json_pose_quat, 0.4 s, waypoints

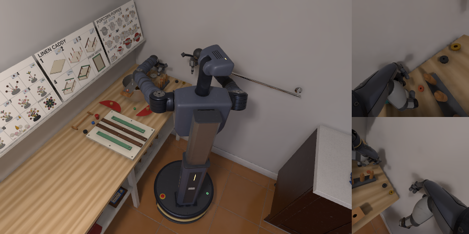R 579 -49 1093, 0 1 -100, 100 -9 0, 82, tips 15 -2 124, 24 95 125, 6 96 126, -10 40 66, -21 39 60. L 739 175 919, -1 1 -100, -85 53 1, 20, tips 17 -22 106, 17 -72 107, 6 -43 74, -10 -40 66, -22 -39 60. Base. Camera -786 268 2090, 65 -11 -75, -9 -99 7
{"right": {"position": [0.579, -0.049, 1.093], "rotation": [0.003, -0.738, -0.675, 0.000], "gripper": 0.082, "thumb": [0.015, -0.002, 0.124], "index": [0.024, 0.095, 0.125], "middle": [0.006, 0.096, 0.126], "ring": [-0.010, 0.040, 0.066], "little": [-0.021, 0.039, 0.060]}, "left": {"position": [0.739, 0.175, 0.919], "rotation": [0.003, 0.485, -0.874, -0.005], "gripper": 0.020, "thumb": [0.017, -0.022, 0.106], "index": [0.017, -0.072, 0.107], "middle": [0.006, -0.043, 0.074], "ring": [-0.010, -0.040, 0.066], "little": [-0.022, -0.039, 0.060]}, "base": [0.000, 0.000, 0.000]}

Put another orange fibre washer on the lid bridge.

{"right": {"ring": [-0.010, 0.041, 0.066]}, "left": {"position": [0.740, 0.175, 0.850], "rotation": [-0.001, 0.482, -0.876, 0.000], "thumb": [0.017, -0.023, 0.106], "ring": [-0.010, -0.040, 0.065], "little": [-0.021, -0.039, 0.059]}}
